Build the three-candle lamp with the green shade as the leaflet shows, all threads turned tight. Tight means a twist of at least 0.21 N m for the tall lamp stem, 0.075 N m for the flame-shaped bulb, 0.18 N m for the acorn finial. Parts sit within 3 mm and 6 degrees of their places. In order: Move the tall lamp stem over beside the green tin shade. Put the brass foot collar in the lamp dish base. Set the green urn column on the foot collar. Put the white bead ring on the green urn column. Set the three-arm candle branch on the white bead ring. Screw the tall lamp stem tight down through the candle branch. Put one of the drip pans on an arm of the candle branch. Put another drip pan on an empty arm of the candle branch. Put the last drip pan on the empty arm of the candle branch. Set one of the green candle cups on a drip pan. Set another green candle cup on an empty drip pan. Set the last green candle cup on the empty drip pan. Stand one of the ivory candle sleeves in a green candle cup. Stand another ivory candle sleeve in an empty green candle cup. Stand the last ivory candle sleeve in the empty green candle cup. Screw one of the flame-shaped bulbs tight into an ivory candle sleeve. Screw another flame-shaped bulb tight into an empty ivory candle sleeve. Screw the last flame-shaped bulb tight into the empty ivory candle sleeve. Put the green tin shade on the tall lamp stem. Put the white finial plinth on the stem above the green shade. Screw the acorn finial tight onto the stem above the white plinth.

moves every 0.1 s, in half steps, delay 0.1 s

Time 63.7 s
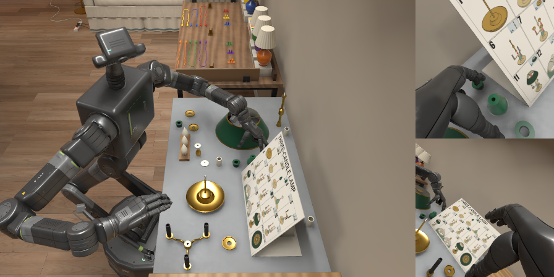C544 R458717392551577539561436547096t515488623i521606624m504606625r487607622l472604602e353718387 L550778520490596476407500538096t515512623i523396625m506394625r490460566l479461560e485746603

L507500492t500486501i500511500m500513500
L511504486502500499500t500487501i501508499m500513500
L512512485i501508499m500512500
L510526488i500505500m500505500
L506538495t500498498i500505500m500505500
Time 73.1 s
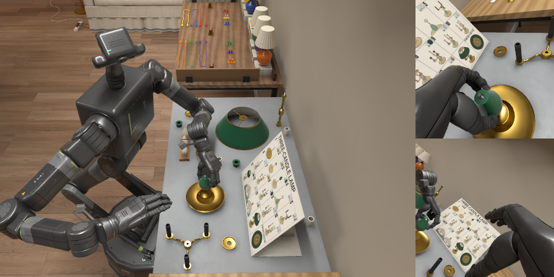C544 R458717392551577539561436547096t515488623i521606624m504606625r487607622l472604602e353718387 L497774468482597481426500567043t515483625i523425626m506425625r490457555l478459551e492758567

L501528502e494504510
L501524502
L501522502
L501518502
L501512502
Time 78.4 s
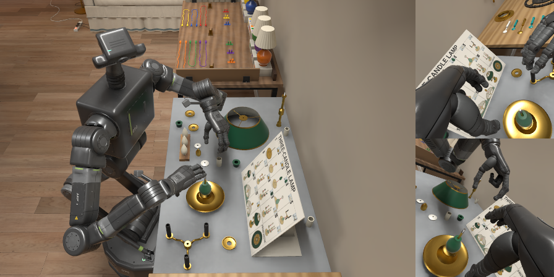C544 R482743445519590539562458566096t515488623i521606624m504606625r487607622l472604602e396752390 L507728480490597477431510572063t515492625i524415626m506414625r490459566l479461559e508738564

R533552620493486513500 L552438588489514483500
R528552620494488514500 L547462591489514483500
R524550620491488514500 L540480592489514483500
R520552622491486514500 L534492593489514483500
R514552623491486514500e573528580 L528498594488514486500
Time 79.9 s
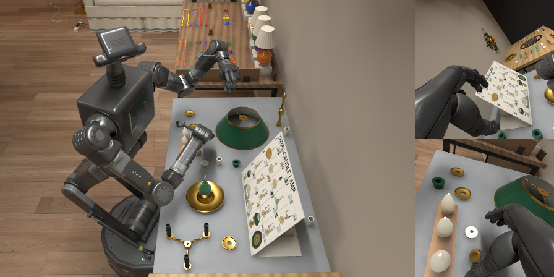C544 R488784537475596515541497591096t515488623i521606624m504606625r487607622l472604602e451761444 L522717553515582445473557578063t515492625i524415626m506414625r490459566l479461559e467751611

R498514535497498504500e529476521 L486502561490510494500
R500504513e515486508 L489500539
L494500519497504499500
R499498498 L498498505
L500500500
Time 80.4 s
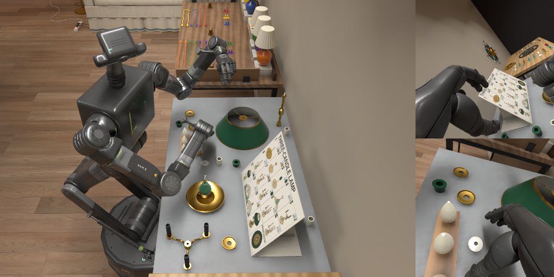C544 R487788546471595511538501592096t515488623i521606624m504606625r487607622l472604602e458755449 L519717567515576437482565574063t515492625i524415626m506414625r490459566l479461559e463755610

hold
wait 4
R499498494 L499498494
hold
L497498495
hold
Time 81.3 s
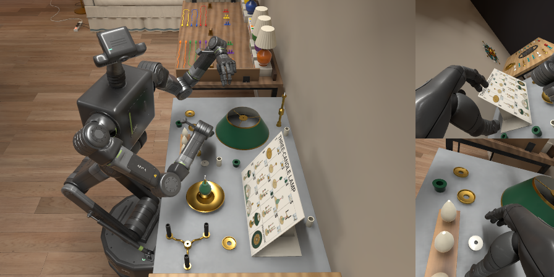C544 R487788546471595511538501592096t515488623i521606624m504606625r487607622l472604602e458756449 L519717567515576437482565574063t515492625i524415626m506414625r490459566l479461559e463755610

L499498498
hold
hold
Ri498500500m500487500r500495501
Ri496500500m500461491r500472499l501485506
Ri495500500m501444468r501440477l505454502
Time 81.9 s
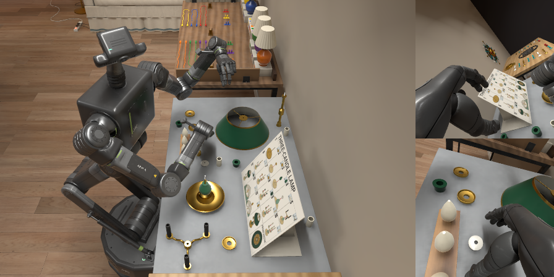C544 R487788546471595511538501592096t515488623i520606624m504598625r487603622l472604602e458756449 L519717567515576437482565574063t515492625i524415626m506414625r490459566l479461559e463755609

Rm502454454r502442452l507437477
Ri498500500m502478460r505467448l506453454
Rr502492471l504482458
hold
Rr500500498l501500496
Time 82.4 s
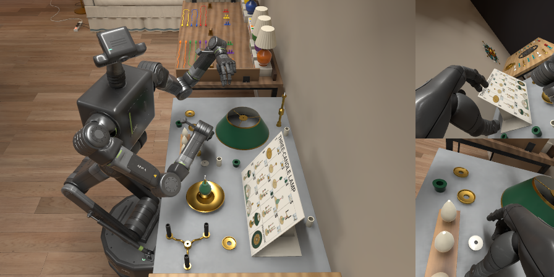C544 R487788546471595511538500592072t515488623i516605624m506544576r490540570l478537567e458756449 L519717567515576437482565574063t515492625i524415626m506414625r490459566l479461559e463755609

R497502499t500504501i500496501r500501496l501501497
R497506504t500510501i500490501e504496503
R496510506t500512501i500488501l500501498e507492501
R495510507t500512500i500487496e509492500
R494512505t500510494i500487488e507494501
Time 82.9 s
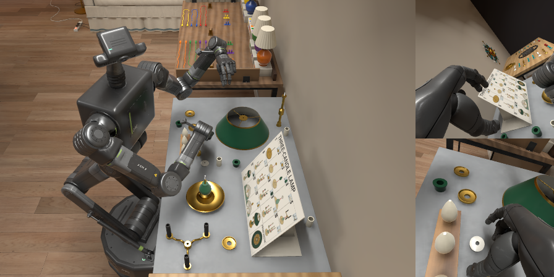C544 R486790547471595511538500592055t515499624i516594625m506544575r490540566l479539559e459755449 L519717567515576437482565574063t515492625i524415626m506414625r490459566l479461559e463755609

R496512505502500499500t500512487i501487483e507492501
R497512504t501511483i501490487e507492501
R497514504t501510488i500497494e507492501
R497516504t500505494i500498499e507494501
R498514501t499502499i500499499e505492502
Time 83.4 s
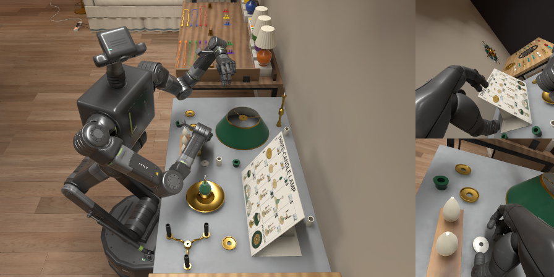C544 R485794548472595512538500592029t516516608i516577608m506544575r490540566l479539559e460753448 L519717567515576437482565574063t515492625i524415626m506414625r490459566l479461559e463755609

R498514501t500501499i500499500e505492502
R498514501i500499500e507492501
R498514501e505496502
R499514498e502500504
R499514498
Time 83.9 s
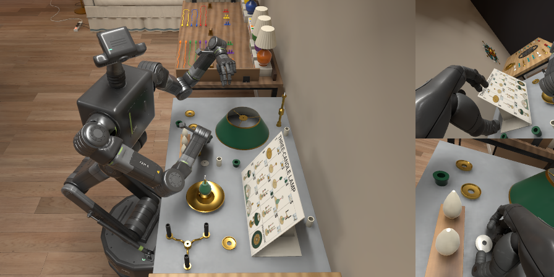C544 R485798549471595512538500592026t516518606i516575608m506544575r490540566l479539559e462752448 L519717567515576437482565574063t515492625i524415626m506414625r490459566l479461559e463755609

R499518498
R499518498
R499512498
R499506498
hold
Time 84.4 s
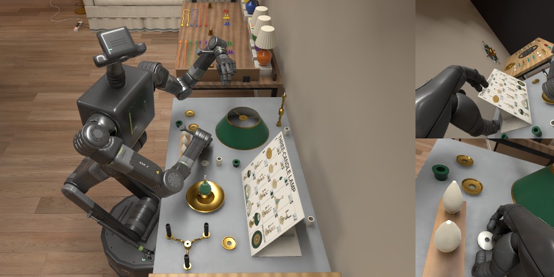C544 R485802549472595512538500592026t517518606i516575608m506544575r490540566l479539559e461753448 L519717567515576437482565574063t515492625i524415626m506414625r490459566l479461559e463755610

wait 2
Rt500504500i500496500
Rt500505500i500495500
Ri500495500
Ri501495500
Ri501495500
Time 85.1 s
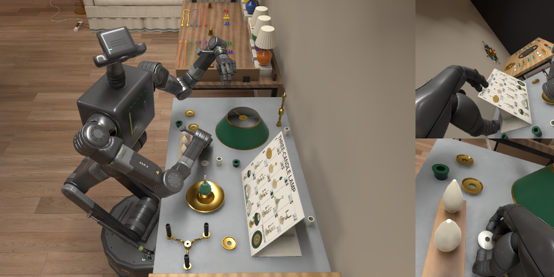C544 R485803549472595512538500592020t516522606i517571608m506544575r490540566l479539559e461753448 L519717567515576437482565574063t515492625i524415626m506414625r490459566l479461559e463755610

Rt501501500i501495500
Rt500500499i500499499
Rt500504498i500497498m500500498r500500498l500500499
Rt500508498i501494497m500500497r500500497l500500497
Rt500508498i501492497m500500497l501500497
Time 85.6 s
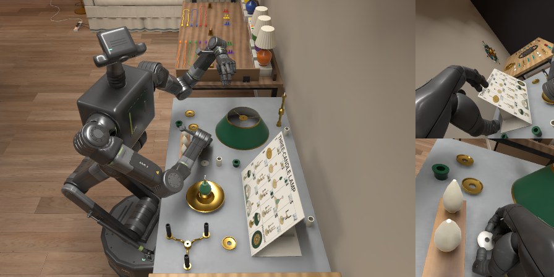C544 R485803549472595512538500592017t517523606i517567607m506544574r490540566l479539559e461753448 L519717567515576437482565574063t515492625i524415626m506414625r490459566l479461559e463755610

Rt501509498i502490497m500500497r500500497
Rt501509497m500500497r500500497l501501498
Rm500500497l500500498
R500498500m500500497r500500497l500500498
R500494500m500500497l500500498
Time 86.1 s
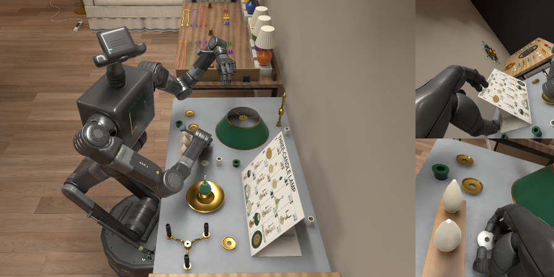C544 R485803549472595512538500592015t517525607i518566607m506544569r490540561l479540555e461753448 L519717567515576437482565574063t515492625i524415626m506414625r490459566l479461559e463755609

R499482498m500500497r500501497l500501498
R499466498
R501448493t500509496m500500497l500501498
R504430482i501490496r499501498e523470479
R508420462e536448457
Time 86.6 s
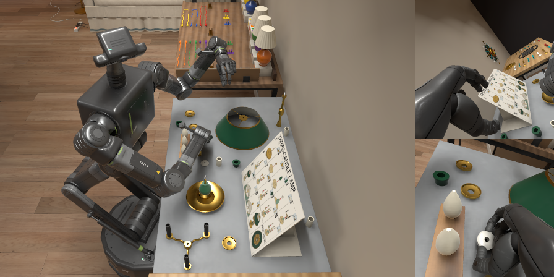C544 R485796549472595512538500592015t517525607i518566608m506544565r491541558l479541552e462751447 L519717567515576437482565574063t515492625i524415626m506414625r490459566l479461559e463755609

R510418436e531444437
R516418413m500501499r500502499l500501499e516450422
R518416396
R520416386
R521416383
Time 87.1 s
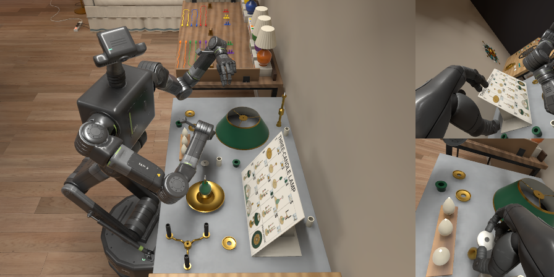C544 R489775531472595512539499592015t517525607i517566608m506545563r490543556l478542551e468739429 L519717567515576437482565574063t515492625i524415626m506414625r490459566l479461559e463755609

R519424384e479468421
R521434383e472474424
R521452383
R523468383
R521486383
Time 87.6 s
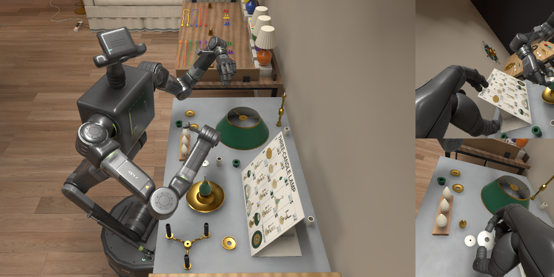C544 R494757501472595512539499592015t517525607i517566608m506545562r490543556l478542550e461730407 L519717567515576437482565574063t515492625i524415626m506414625r490459566l479461559e463755610

R520498386
R518508399
R515520416
R510524441
R505518466
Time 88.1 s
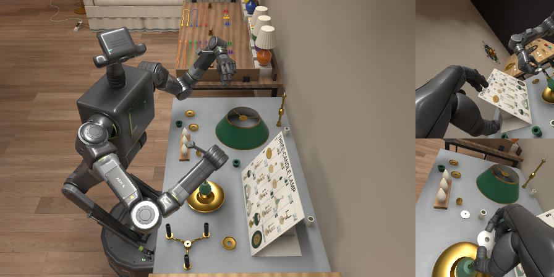C544 R500758474472595512538499592015t517525607i517566608m506545562r490543556l478542550e450729394 L519717567515576437482565574063t515492625i524415626m506414625r490459566l479461559e463755610

R502510486
hold
hold
hold
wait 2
R495500498498500501500
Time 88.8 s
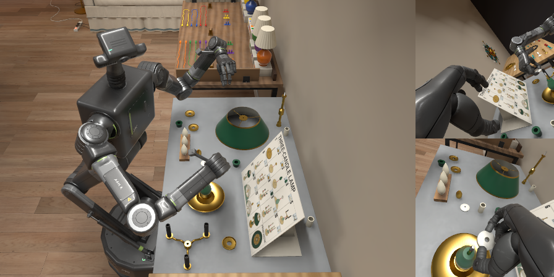C544 R501761469472595512538500592015t517525607i517566608m506545562r490543556l478542550e448730393 L519717567515576437482565574063t515492625i524415626m506414625r490459566l479461559e463755610

R491500496
R489500497496500500500
R489502497496500500500
R489502497496500500500
R489502497496500500500
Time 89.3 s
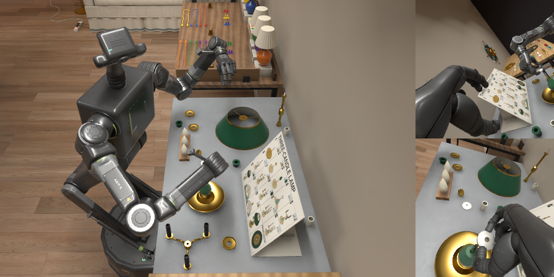C544 R499761469471595509538503592015t517525607i517566608m506545562r490543556l478542550e448729392 L519717567515576437482565574063t515492625i524415626m506414625r490459566l479461559e463755610

R492502497496500500500
R492504497496500500500
R492504497496500502500
R492504497496500502500
R494504496496500500500
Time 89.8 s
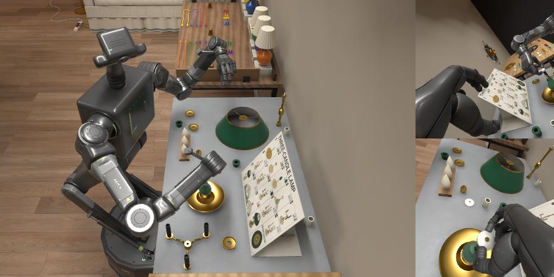C544 R497762468471595506538506592015t517525607i517566608m506545562r490543556l478542550e447729392 L519717567515576437482565574063t515492625i524415626m506414625r490459566l479461559e463755610

R494506496
R495506498
R496506497498500501500
R499504498t499509496i502490497
hold
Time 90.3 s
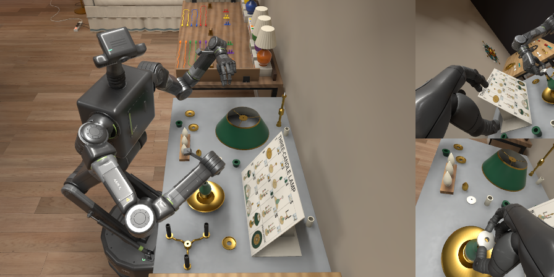C544 R496764468470595503538509592015t517525607i517566608m506545562r490543556l478542550e447729392 L519717567515576437482565574063t515492625i524415626m506414625r490459566l479461559e463755610

R499502498
R499502498
R499502498
R497502499
R497502499
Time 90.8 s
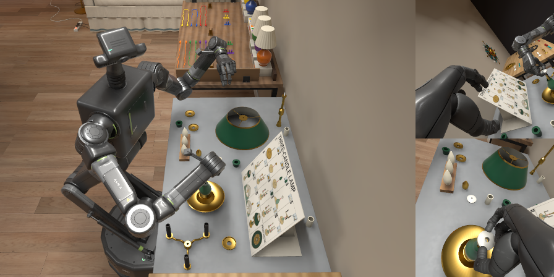C544 R496765468470595503538509592015t516525607i518566608m506545562r490543556l478542550e447729392 L519717567515576437482565574063t515492625i524415626m506414625r490459566l479461559e463755610

R499502498
R499506498
R499508498
R499508498
R500508500
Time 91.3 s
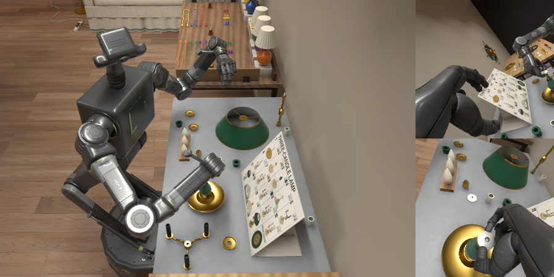C544 R496767468470595503538509592015t516525607i518566608m506545562r490543556l478542550e447730392 L519717567515576437482565574063t515492625i524415626m506414625r490459566l479461559e463755610

R498510501
R497510499
R499510498
R499510498
R499510498
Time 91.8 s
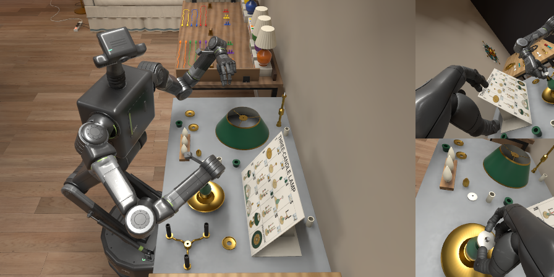C544 R496769468470595503538509592015t516525607i518566608m506545562r490543556l478542550e446732392 L519717567515576437482565574063t515492625i524415626m506414625r490459566l479461559e463755610

R499510498e497498499
R499510498
R499508498
R497508499
R497508499
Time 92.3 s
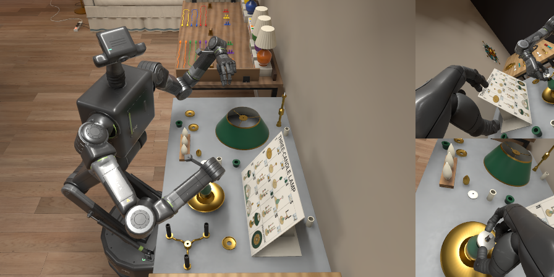C544 R496772468470595503538509592015t516525607i518566608m506545562r490543556l478542550e446732392 L519717567515576437482565574063t515492625i524415626m506414625r490459566l479461559e463755609

R499510498
R499510498
R497510499
R497508499
R499506498
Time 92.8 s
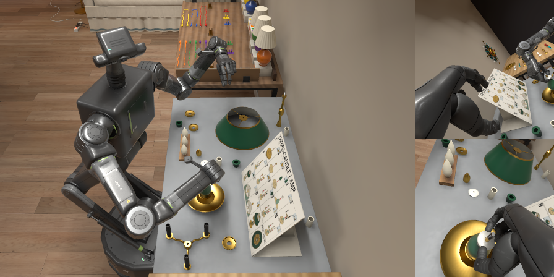C544 R496775468470595503538509592015t516525607i518566608m506545562r490543556l478542550e445733393 L519717567515576437482565574063t515492625i524415626m506414625r490459566l479461559e463755609

R499506498
hold
R499502498t502509495
hold
hold
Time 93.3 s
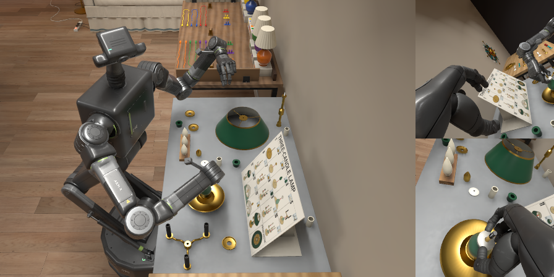C544 R496777468470595503538509592015t516525607i518566608m506545562r490543556l478542550e445734393 L519717567515576437482565574063t515492625i524415626m506414625r490459566l479461559e463755609

R499498498
hold
hold
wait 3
Rt500507497i501493497
Rt500502499i500497499
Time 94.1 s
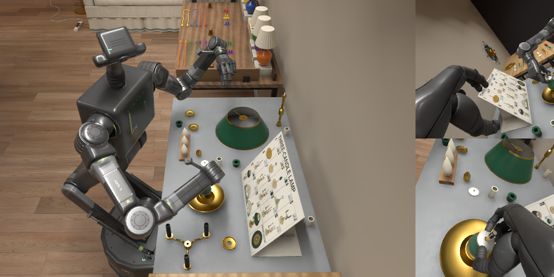C544 R496777468470595503538509592015t518526607i518567608m506545562r490543556l478542550e445734393 L519717567515576437482565574063t515492625i524415626m506414625r490459566l479461559e463755609

Rt500499500i500501500
Rt500498500
Rt500497500i500501500
Rt500497500i500502500
Rt499495500i499507500m500499502r500499501l500499501
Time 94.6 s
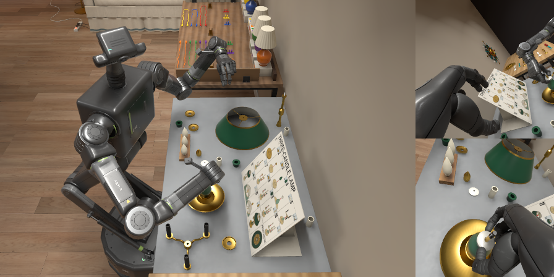C544 R496777468470595503538509592018t518523607i518568608m506545562r490543556l478542550e445734393 L519717567515576437482565574063t515492625i524415626m506414625r490459566l479461559e463755609

Ri499507500m500499506r500499502l501497503
Rr500498506l500499504
Rm500500506r500499504l501498504
Rt499499499i499501499m500500506r500499507l501499505
R500494500r500499505
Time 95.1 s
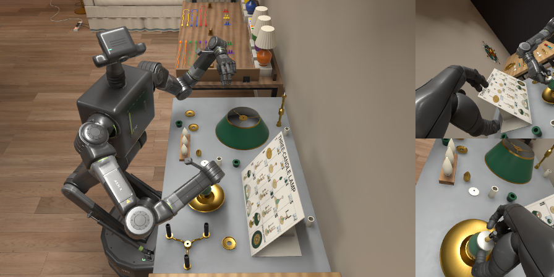C544 R496777468470595503538509592026t517518607i517576608m506544570r490541561l478539555e445734393 L519717567515576437482565574063t515492625i524415626m506414625r490459566l479461559e463755609

R499480498m500500503r500499503l500501503
R497460499r500500502l500500502
R497438499m500500501r500500501
R499420498
R498410492
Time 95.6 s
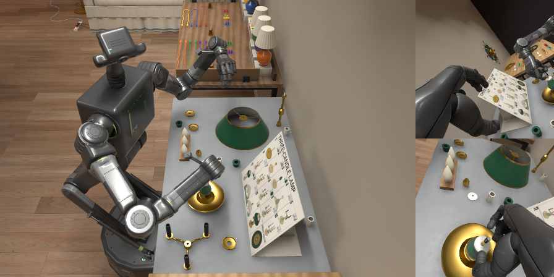C544 R496767468470595503538509592027t516518606i516576607m506544574r490540566l479539559e446731392 L519717567515576437482565574063t515492625i524415626m506414625r490459566l479461559e463755609

R494408485502500499500
R488422468501500497500
R482442448500502496500
R479464428501504493500
R474482410503504492500e428482452
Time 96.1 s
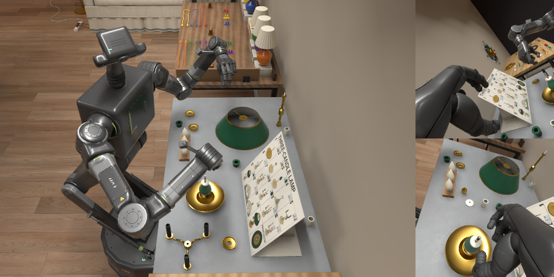C544 R493748460473596503539508592027t516518606i516576607m506544574r490540566l479539559e445722387 L519717567515576437482565574063t515492625i524415626m506414625r490459566l479461559e463755609

R471498400503504492500e416484451
R470510398500504491500
R470530398500504491500
R470550398500504491500
R471568400500506491500
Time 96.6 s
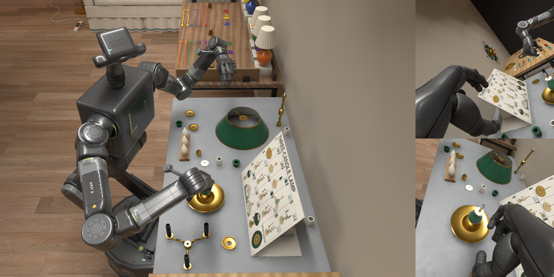C544 R487751434482598505544503590027t516518606i516576607m506544574r490540566l479539559e423719375 L519717567515576437482565574063t515492625i524415626m506414625r490459566l479461559e463755609

R472580402500506491500
R476582414501504493500
R481570433499502494500
R489548456
R494526476499502498500
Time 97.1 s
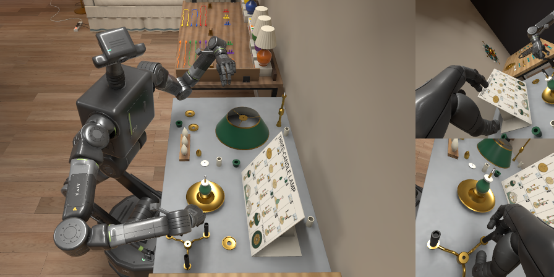C544 R481770412489599506547500588027t516518606i516576607m506544574r490540566l479539559e403720372 L519717567515576437482565574063t515492625i524415626m506414625r490459566l479461559e463755609

R497510490
R498502496499500498500
hold
hold
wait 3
R501498502
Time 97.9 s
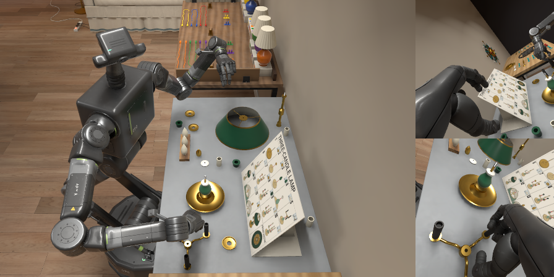C544 R480773410490599506547500588027t516518606i516576607m506544574r490540566l479539559e401720372 L519717567515576437482565574063t515492625i524415626m506414625r490459566l479461559e463755609

hold
R501500502
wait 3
Rt501499501i500501502
Rt502495508i499507510
Rt502486515i498518516
Rt497477515i499523513
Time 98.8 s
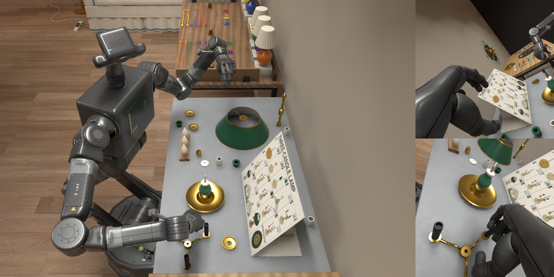C544 R480773410490599506547500588030t517516609i516579611m506544574r490540566l479539559e401720372 L519717567515576437482565574063t515492625i524415626m506414625r490459566l479461559e463755609

Rt498477508i501517506
Rt499485502
Rt501494500i501504499
Rt500497500
Rt499498500
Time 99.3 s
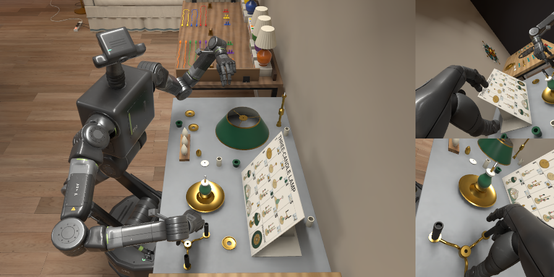C544 R480773410490599506547500588069t516490623i516603624m506544574r490540566l479539559e401720372 L519717567515576437482565574063t515492625i524415626m506414625r490459566l479461559e463755609

Ri500501500
hold
hold
R500514500t500506502i500494502
R500530500501500502500t500511501i500486502
R499538498t500515501i500483501
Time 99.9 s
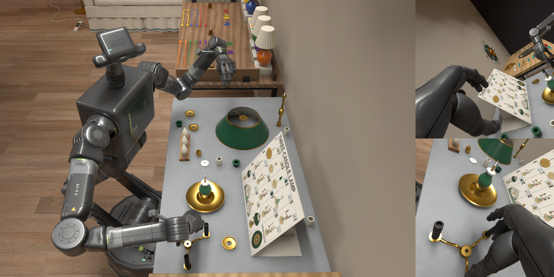C544 R480775410490599506547500588067t515491624i515602625m506544574r490540566l479539559e401720372 L519717567515576437482565574063t515492625i524415626m506414625r490459566l479461559e463755609

R499538498t500511500i500487500
R500538500t500510500i500489500e504506503
R500538500t500512500i500488500
R501536497t500512500i500488500
R500538500t500510500i500495500
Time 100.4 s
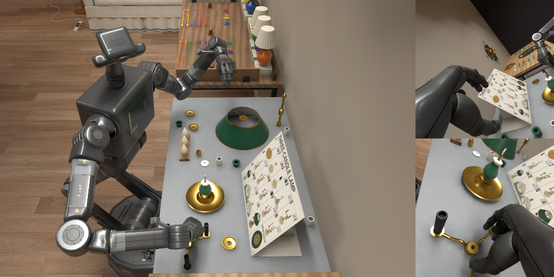C544 R480785410489599506547500588036t515511625i516579625m506544574r490540566l479539559e402723373 L519717567515576437482565574063t515492625i524415626m506414625r490459566l479461559e463755609

R500536500t500499500
R498536501t500506499i500491499m500500499r500500499l500501499
R500536500t499500500i500498500m500499500r499500500l500501500
R500534500t500504500r500500501
R500522500m500500501r500500501l500500501
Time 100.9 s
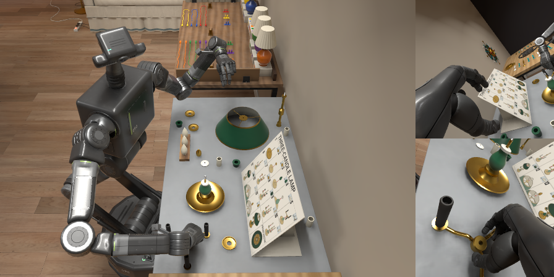C544 R480795410489599506547500588025t515518624i516571625m506543574r490540566l478539559e403727375 L519717567515576437482565574063t515492625i524415626m506414625r490459566l479461559e463755609

R499512498
hold
R500500500
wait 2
Rt500506500i500495500
hold
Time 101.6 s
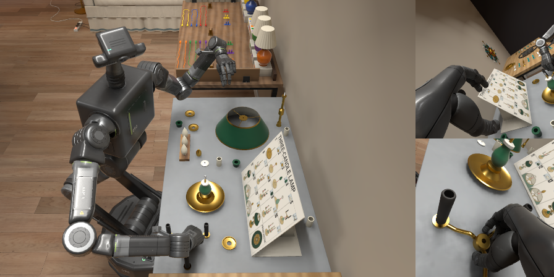C544 R480798410489599506547500588024t515519625i516574625m506543574r490540566l478539560e404729376 L519717567515576437482565574063t515492625i524415626m506414625r490459566l479461559e463755609

Ri500495500
R500500500500498500500t500505500i500495500
Rt500505500i500495500
R500498500500500500500t499500500i500495500
Rt500502499i500498499
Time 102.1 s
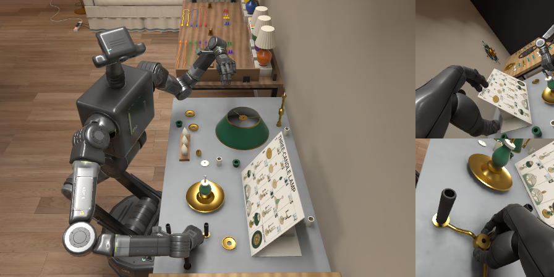C544 R480798410489599506547500588014t515526625i516566626m507543574r490540566l478539560e404729376 L519717567515576437482565574063t515492625i524415626m506414625r490459566l479461559e463755609

Rt501512497i501490497m500500498r500500498l501500499
Rt502522493i503481493m500500497r500500497l501500497
Rt503527491i504476491m500500497
Rt502526491m500500497r500500497l501500497
R500496500i503476491m500500497r500500497
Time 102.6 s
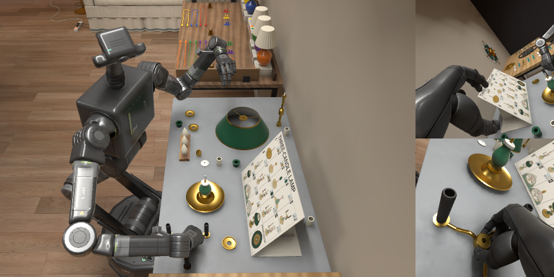C544 R480798410489599506547500588011t516528624i517565625m507544571r490540564l479539557e404729376 L519717567515576437482565574063t515492625i524415626m506414625r490459566l479461559e463755609

R500492500m500500497r500500497l500500498
R500480500m500500497r500500497l500500498
R500462500
R503440505t504524492m500500497r500501497l500501498
R506418515500498500500
